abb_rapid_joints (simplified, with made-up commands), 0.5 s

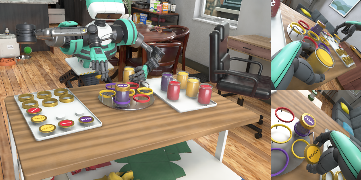R joints 144 71 -111 129 71 -82 74, 511 -246 121, 1 -1 -100, 96 -27 2, 60, tips 15 9 124, 24 84 125, 6 84 125, -10 41 64, -21 39 57. L joints 33 56 -35 129 102 -28 33, 422 -1 53, -33 -91 -24, -94 34 -1, 59, tips 15 -9 125, 21 -83 126, 4 -84 125, -13 -84 122, -27 -79 109. Torso joints 120. Base. Camera 1612 -965 580, -71 60 -37, 63 77 6
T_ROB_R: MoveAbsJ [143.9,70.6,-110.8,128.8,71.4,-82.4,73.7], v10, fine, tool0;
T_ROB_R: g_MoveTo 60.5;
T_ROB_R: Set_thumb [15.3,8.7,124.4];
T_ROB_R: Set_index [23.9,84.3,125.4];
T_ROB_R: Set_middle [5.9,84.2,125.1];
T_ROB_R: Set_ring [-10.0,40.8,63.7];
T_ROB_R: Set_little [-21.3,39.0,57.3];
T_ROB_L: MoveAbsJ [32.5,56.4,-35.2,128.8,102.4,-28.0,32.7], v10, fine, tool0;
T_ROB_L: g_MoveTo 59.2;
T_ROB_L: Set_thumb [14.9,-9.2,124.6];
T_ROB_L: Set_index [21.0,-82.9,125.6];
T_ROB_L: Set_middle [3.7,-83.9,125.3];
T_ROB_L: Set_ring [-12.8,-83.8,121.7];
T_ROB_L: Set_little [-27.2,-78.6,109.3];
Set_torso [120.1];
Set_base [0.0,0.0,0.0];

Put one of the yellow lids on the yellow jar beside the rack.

T_ROB_R: MoveAbsJ [145.3,56.0,-105.6,134.0,79.5,-78.6,78.9], v300, fine, tool0;
T_ROB_R: g_MoveTo 57.7;
T_ROB_R: Set_thumb [15.2,9.9,124.4];
T_ROB_R: Set_index [23.7,83.5,125.4];
T_ROB_R: Set_middle [5.8,84.0,125.0];
T_ROB_R: Set_ring [-10.1,40.9,63.6];
T_ROB_R: Set_little [-21.1,39.0,57.1];
T_ROB_L: MoveAbsJ [32.4,56.6,-35.1,128.8,102.6,-28.1,32.7], v10, fine, tool0;
T_ROB_L: g_MoveTo 44.4;
T_ROB_L: Set_thumb [18.0,-50.3,114.5];
T_ROB_L: Set_index [20.5,-59.9,122.2];
T_ROB_L: Set_middle [4.7,-70.3,122.9];
T_ROB_L: Set_ring [-11.9,-78.6,120.9];
T_ROB_L: Set_little [-27.6,-77.9,109.4];
